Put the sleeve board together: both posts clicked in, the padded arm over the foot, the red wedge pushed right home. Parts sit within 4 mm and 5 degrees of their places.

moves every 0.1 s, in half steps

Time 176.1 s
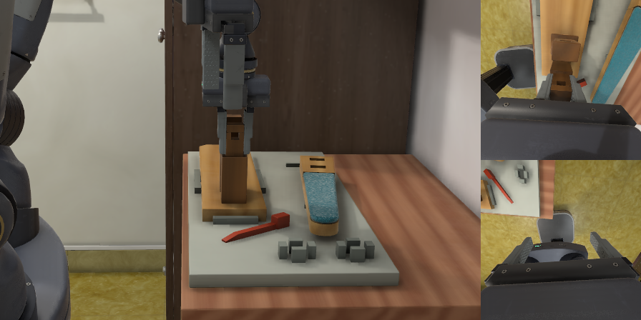C516 R492541472500600500524500403110e444480410 L496583560500600500600500506029e429485551

L496492498
hold
L498490498
hold
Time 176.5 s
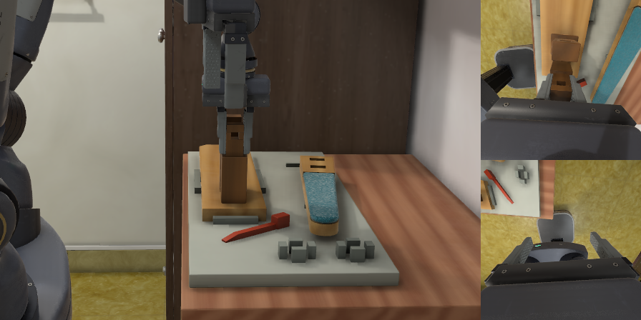C516 R492541472500600500524500403110e444480410 L496583560500600500600500506029e429485551

L498492498
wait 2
L498498498
L498502498502500500528
hold
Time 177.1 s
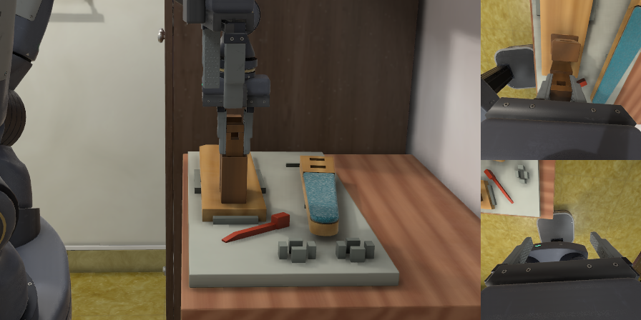C516 R492541472500600500524500403110e444480410 L496583560500600500600500506029e429485551

L498500500
hold
hold
hold
hold
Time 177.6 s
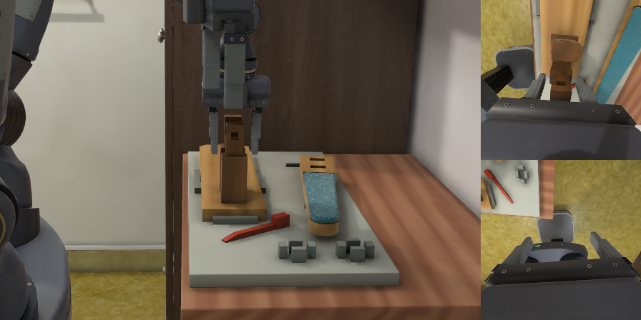C516 R492541472500600500524500403110e444480410 L496583560500600500600500506057e429485551

L498488500
L498472500
L498442500
L500416500500506500503
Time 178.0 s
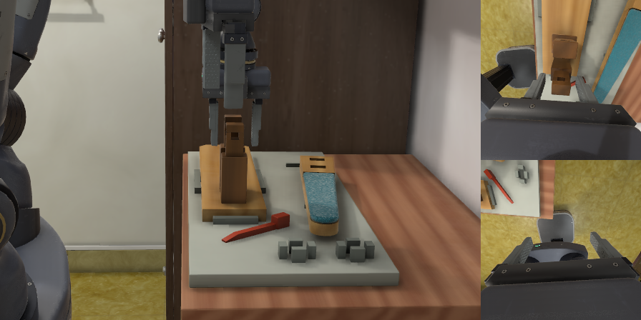C516 R492541472500600500524500403110e444480410 L496577560500600500600500506057e426484551

L509412505500526500500
L519424512500550500504
L526458519500566500500
L530488521500572498503
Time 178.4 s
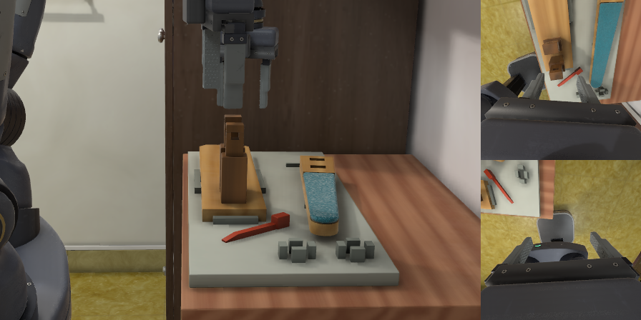C516 R492541472500600500524500403110e444480410 L500562563500600500597500476061e425483551

L532508520500574498500
L530510519500574498500
L530512521500576498500
L530510521500576498505
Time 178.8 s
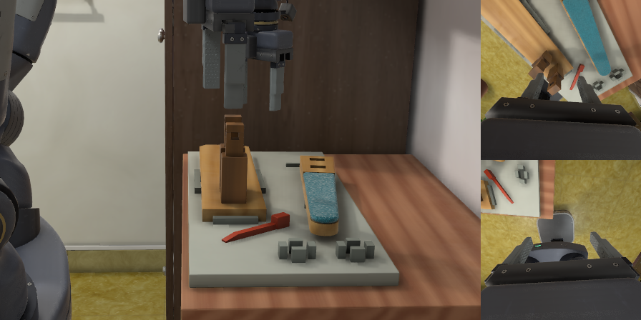C516 R492541472500600500524500403110e444480410 L507564567501600500571499429064e431487554

L530510519502574498500
L530510519502574498500
L530512519500574498500
L530510519500574498505
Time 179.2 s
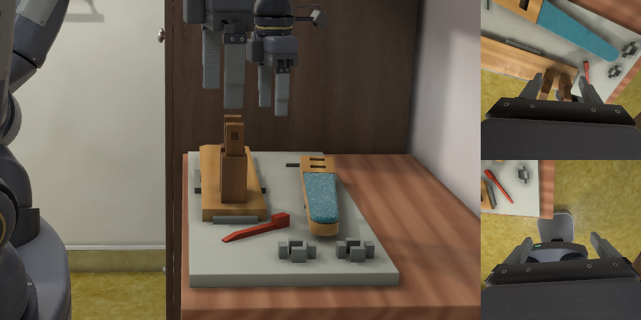C516 R492541472500600500524500403110e444480410 L513567571502600499525499403069e437491558

L530510519500576498500
L528510519502574498500
L528510521502574498500
L530510519500576498505
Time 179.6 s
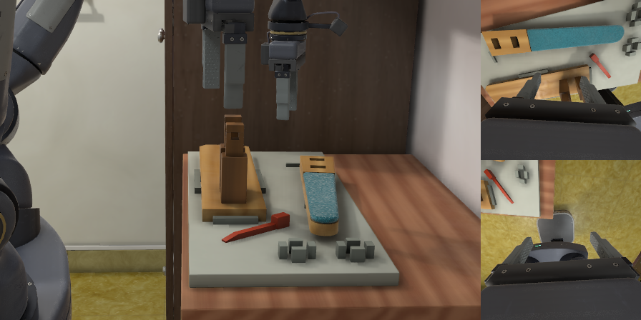C516 R492541472500600500524500403110e444480410 L520569576502600498471499404074e443497562

L530512519500576500500
L530512519500576498500
L530510519500576498500
L530510521502576498505
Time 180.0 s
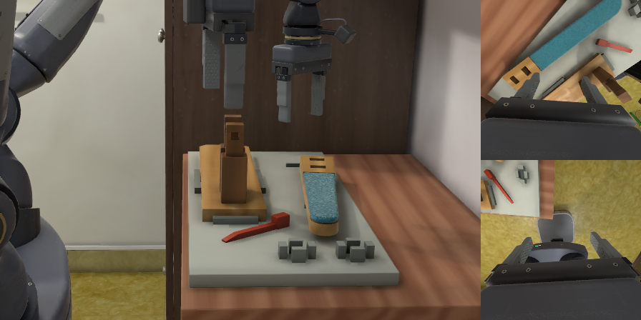C516 R492541472500600500524500403110e444480410 L526572580502600497426499433079e449504566

L530510519502574498500
L530512519500574498500
L528528519500574498500
L526552519500570498500
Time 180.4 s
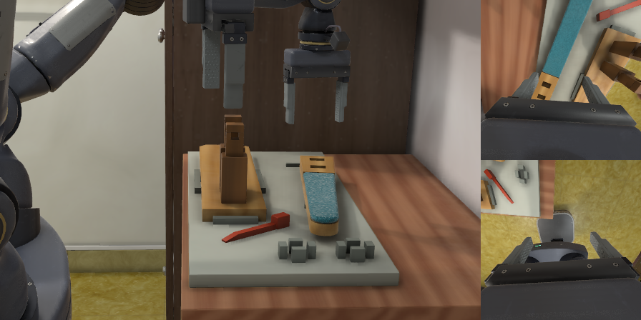C516 R492541472500600500524500403110e444480410 L533576585501600496402500481084e456513568

L519574512500550498500
L511586507502528498503
L502574502502512498500
L500552500
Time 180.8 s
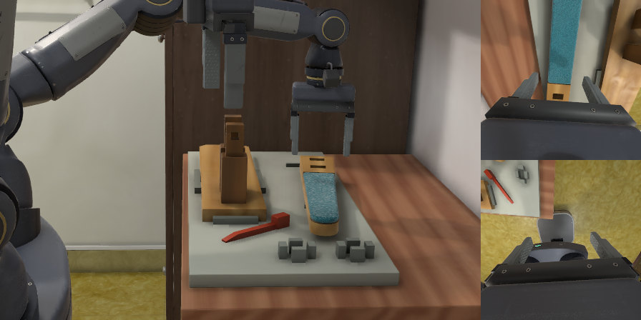C516 R492541472500600500524500403110e444480410 L536592587500600497400501506084e460521571

L498524498
L498508498
hold
hold
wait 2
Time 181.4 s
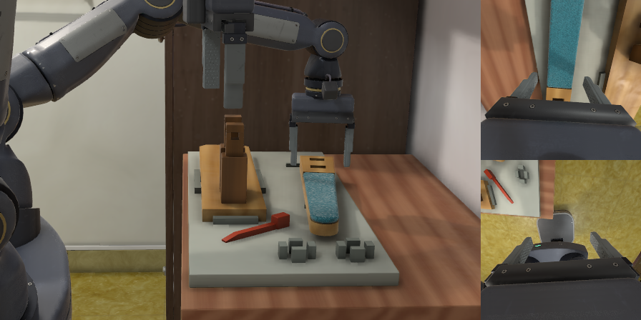C516 R492541472500600500524500403110e444480410 L536595587501600497400501506087e460522571

L498508498
L498522498
L498542498e507524511
L498552498
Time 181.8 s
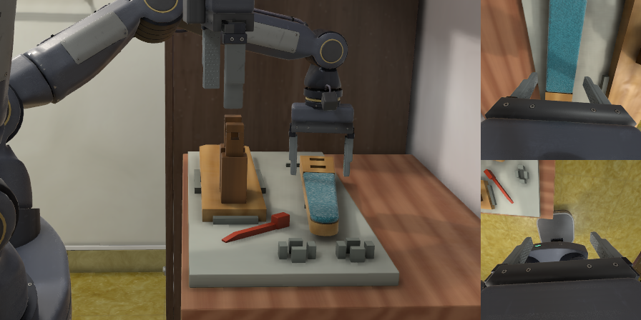C516 R492541472500600500524500403110e444480410 L536602587501600497400501506087e461524572

L498546496
L498532496500500500500
L498516498
hold
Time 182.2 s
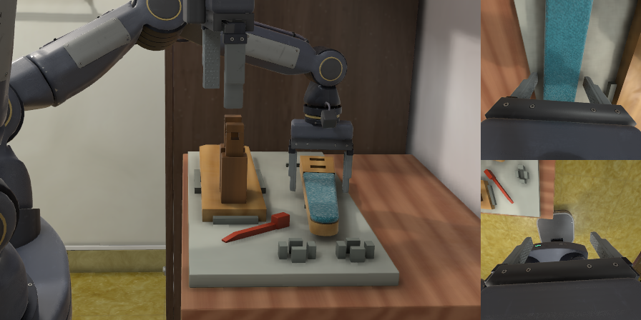C516 R492541472500600500524500403110e444480410 L536608586501600497400501506087e462527573

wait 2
L498498498500500500460
L498498498500500500460
L498498498500500500460
hold
L498498500500500500460
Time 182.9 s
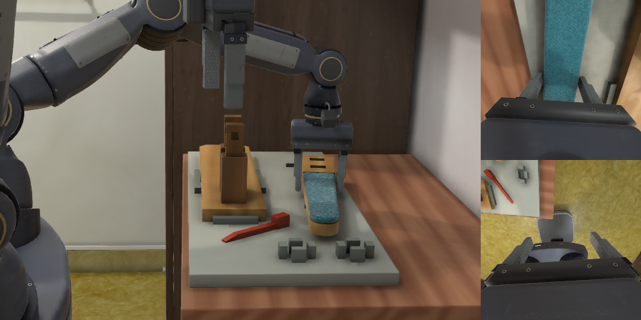C516 R492541472500600500524500403110e444480410 L536608586501600497400501506060e462527573

L498498500500500500460
L498498500500500500490
L498498500500500500490
L498490500500500500490
L498474500
L500446498
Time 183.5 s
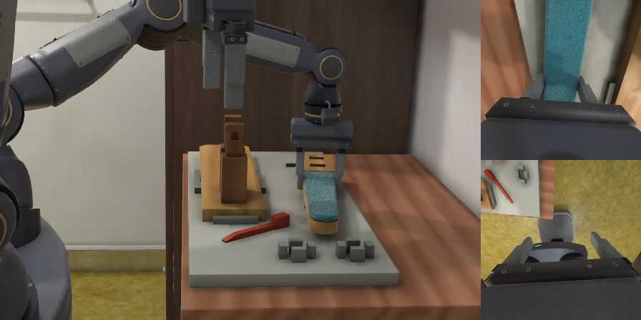C516 R492541472500600500524500403110e444480410 L536606587500600497400500506059e462526573

L500416498
L498392498
L498382498
L494384497500490500500
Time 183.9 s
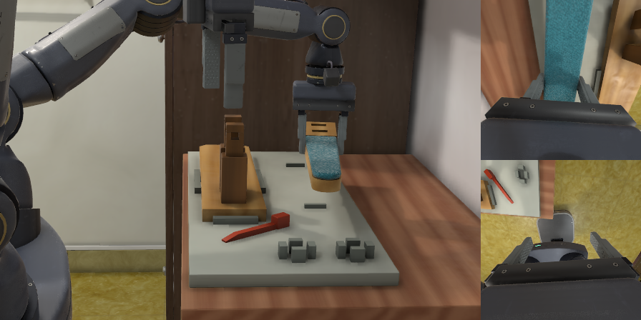C516 R492541472500600500524500403110e444480410 L536587587501600497400501506059e460520570

L488392499500476500500
L480412502500462500500
L475448503498454500500
L473476505498448502500
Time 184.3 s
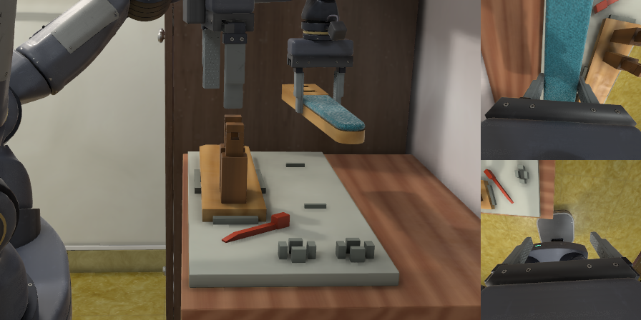C516 R492541472500600500524500403110e444480410 L533569587502600497402501482059e457513568

L473490503500448502500
L473490503500448502500
L473488503500448500500
L473490503500448500500
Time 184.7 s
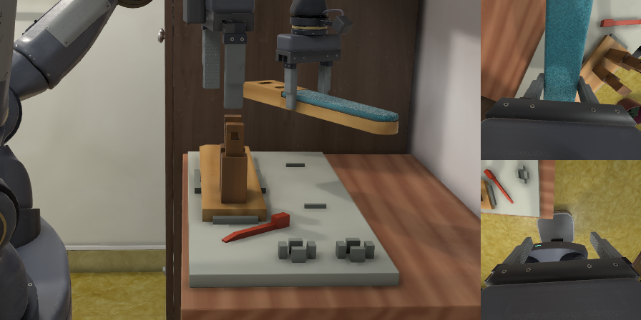C516 R492541472500600500524500403110e444480410 L528568588501600497416500445059e452508568

L473490503500448500500
L473490503498446500500
L473488503498448500500
L473488503500448502500
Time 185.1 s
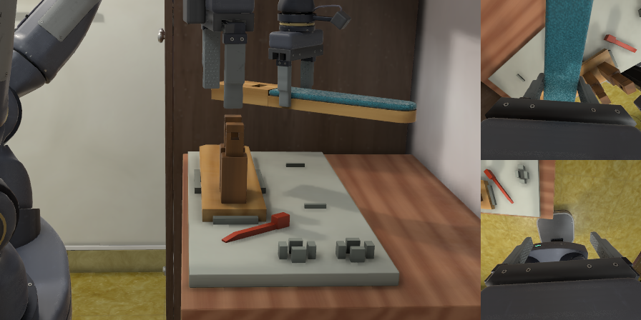C516 R492541472500600500524500403110e444480410 L523567589502600498444499417059e447503568

L475488503500448502500
L475490503500450500500
L473490503500448500500
L473488503500446500500
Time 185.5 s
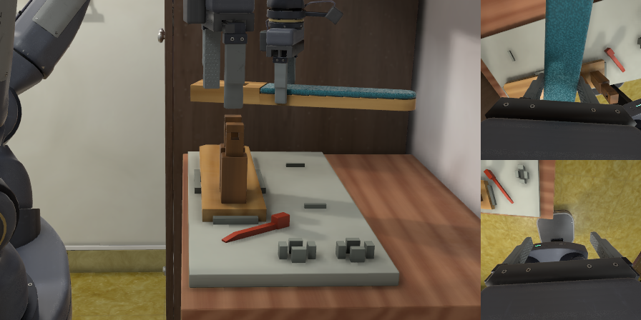C516 R492541472500600500524500403110e444480410 L518565590502600499479499402059e442499566

L473488503500446500500
L473490503500448500500
L473490503500448500500
L473488505500448500500
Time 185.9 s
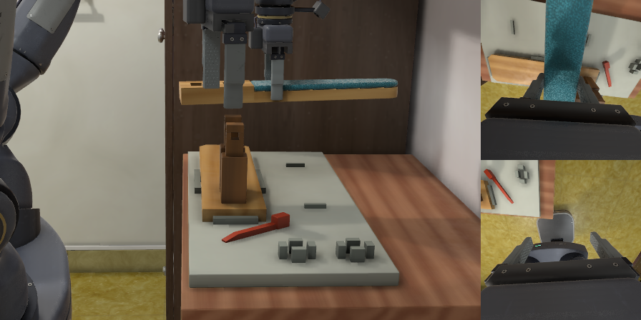C516 R492541472500600500524500403110e444480410 L513564591502600499518499402059e438496565

L473488503500448500500
L475490503498448500500
L475490503500448500500
L473490503500448500500
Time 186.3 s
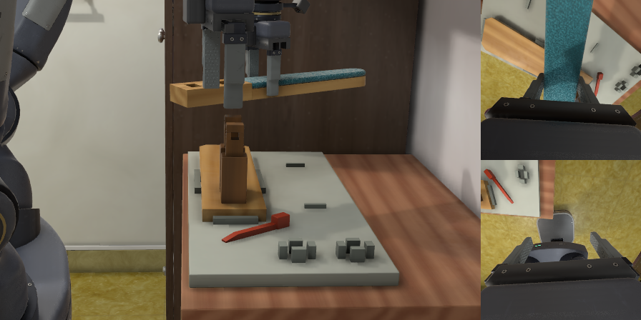C516 R492541472500600500524500403110e444480410 L508562592502600500554499416059e435493563

L473488503500448500500
L473488503500448500500
L473488503500446500500
L473490503500446502500
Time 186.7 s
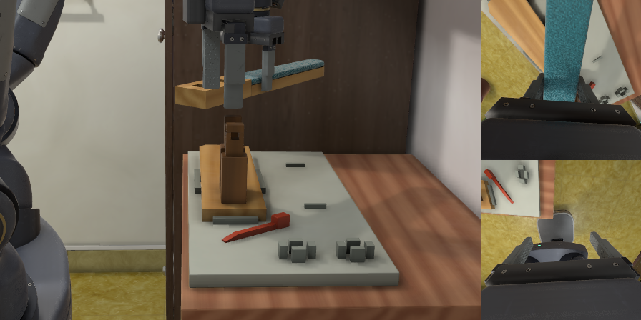C516 R492541472500600500524500403110e444480410 L503561593501600500582499443059e431490561

L473490503500448502500
L473490503500448500500
L473490503500446500500
L473494503500448500500
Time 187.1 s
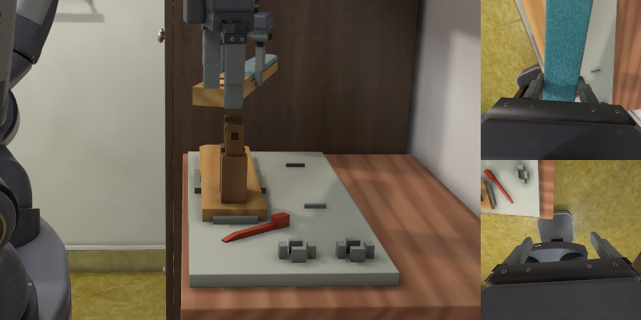C516 R492541472500600500524500403110e444480410 L497559594501600500598499479059e428488560

L475506503502450500500
L482518502502464500500
L490526501500482500500
L496524500500494500500
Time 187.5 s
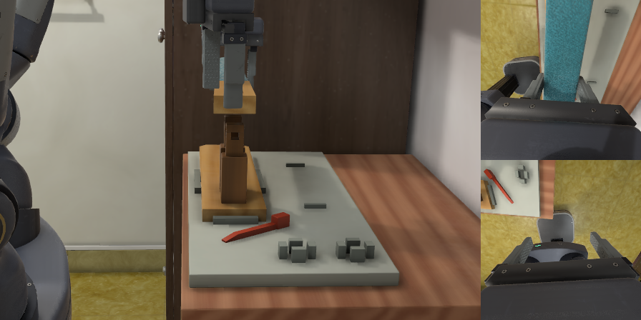C516 R492541472500600500524500403110e444480410 L494563595500600500600500505059e426487559

hold
L498500498
hold
hold
L498504498
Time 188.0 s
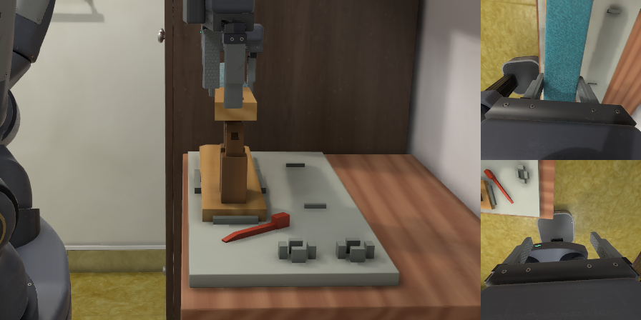C516 R492541472500600500524500403110e444480410 L494565595500600500600500506059e426487559

L498512498
L498516500
L498514500
L498512498
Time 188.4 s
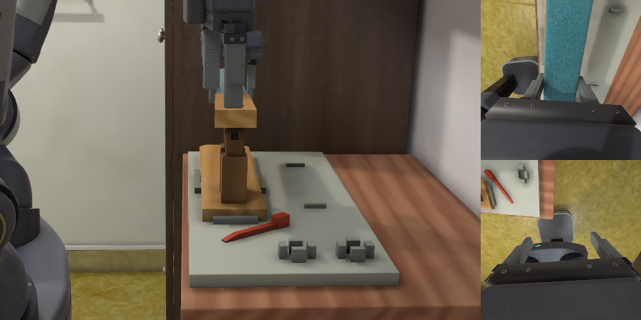C516 R492541472500600500524500403110e444480410 L494569595500600500600500506059e427488560

L498510498
hold
hold
hold
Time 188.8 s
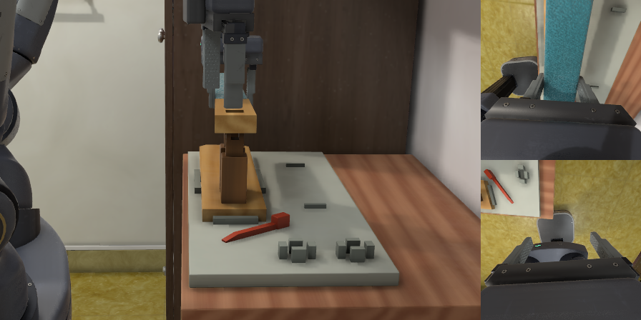C516 R492541472500600500524500403110e444480410 L494571595500600500600500506059e428488560

L498504498
L498516498
L498528498
L498536498
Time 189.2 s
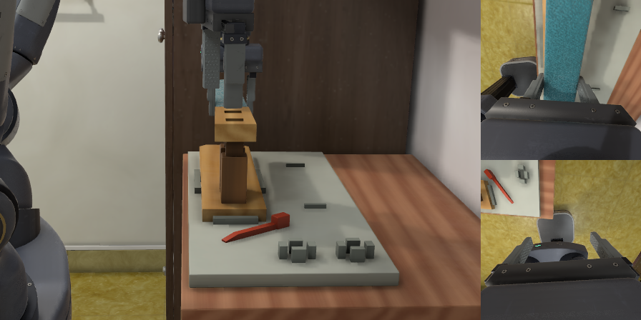C516 R492541472500600500524500403110e444480410 L494575595500600500600500506059e429489560

L498536498
L498530498
L498522498
L498514498
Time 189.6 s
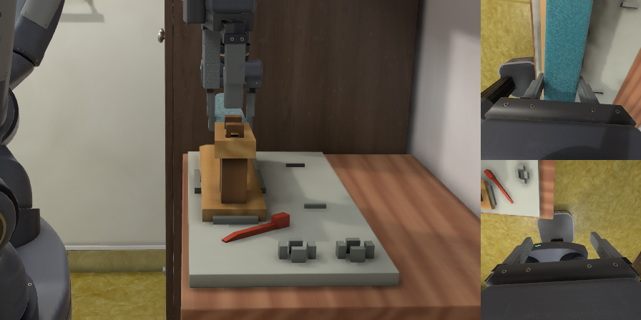C516 R492541472500600500524500403110e444480410 L494582595500600500600500506059e431490561

hold
hold
hold
L498502498502500500528
hold
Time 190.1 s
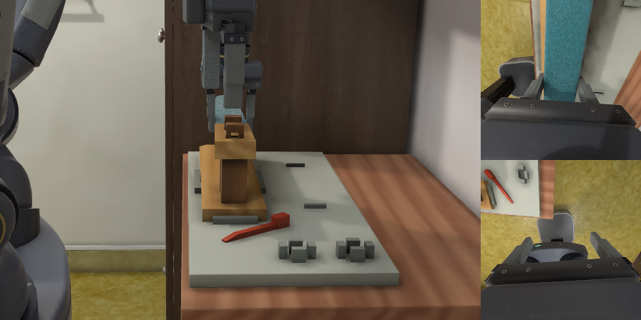C516 R492541472500600500524500403110e444480410 L494582595500600499600500506059e431490561

hold
hold
hold
hold
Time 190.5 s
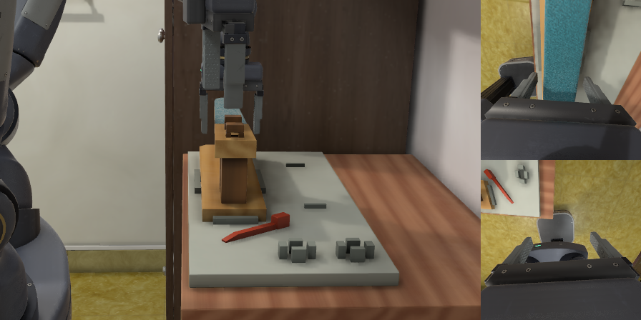C516 R492541472500600500524500403110e444480410 L494583595500600500600500506087e432490561

hold
hold
L498490500
L498476500
L498452496
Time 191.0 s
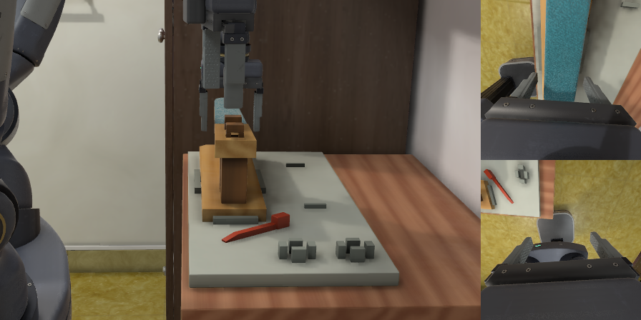C516 R492541472500600500524500403110e444480410 L494581595500600500600500506087e431490561

L501424492500502500500
L511420473502514502488
L527440441502532504500
L540470414501546506476e513498487
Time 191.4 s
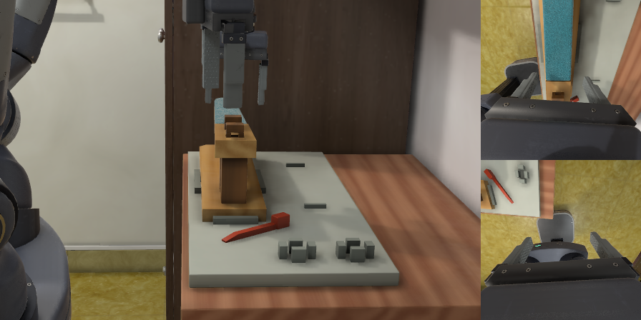C516 R492541472500600500524500403110e444480410 L497567589499600501600501495079e428487558

L543490404503554506500
L545498402503556506486
L546500398503556506500
L545500400503556506488
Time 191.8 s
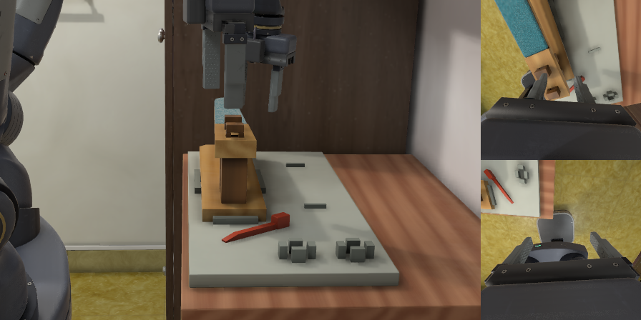C516 R492541472500600500524500403110e444480410 L505566572495600504592506462050e434488554

L546502398503558506500
L543514404501552506491
L540534414502546504500
L527560439502534504500
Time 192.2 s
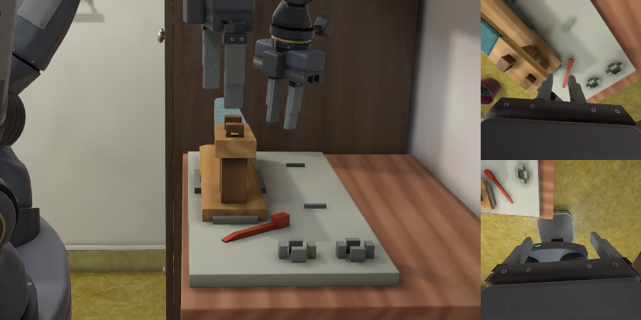C516 R492541472500600500524500403110e444480410 L516569549493599509567511427029e444491548

L514588469500518502500
L503602492
L498602502
L496586502500500498500
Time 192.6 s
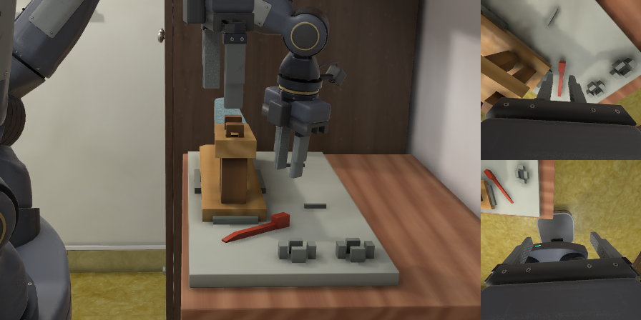C516 R492541472500600500524500403110e444480410 L518589545492599509561512421029e452497547

L496558500
L498530500
L498512500
hold
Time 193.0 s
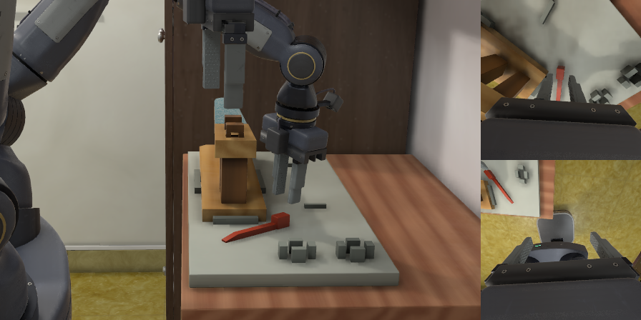C516 R492541472500600500524500403110e444480410 L518598545493599510560512421029e455499547

hold
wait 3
L500496500
hold
L498498500
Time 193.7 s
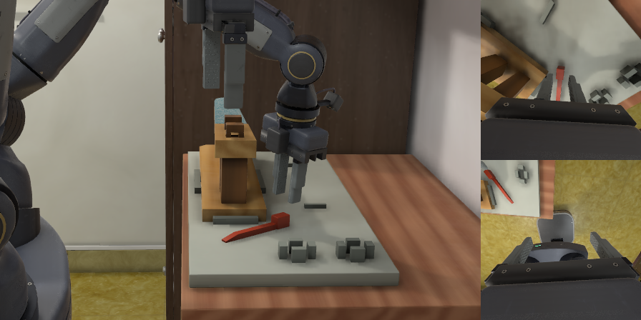C516 R492541472500600500524500403110e444480410 L518597546493599510561512421029e455499547

hold
hold
L498508502496500502500
L496522502490500503500
L496540504481498506500
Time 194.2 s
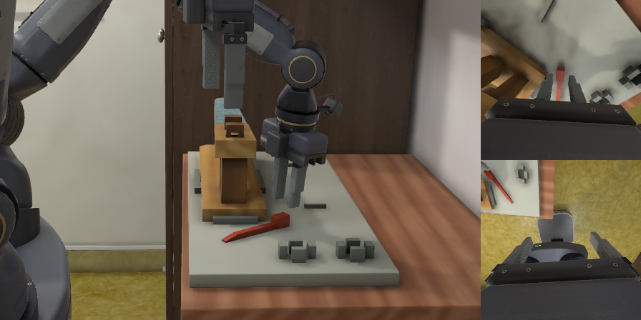C516 R492541472500600500524500403110e444480410 L518601546491600505560509421029e456500549

L494548503475498507500
L493544505477500505500
L496528502486500502500
L496514500494500501500
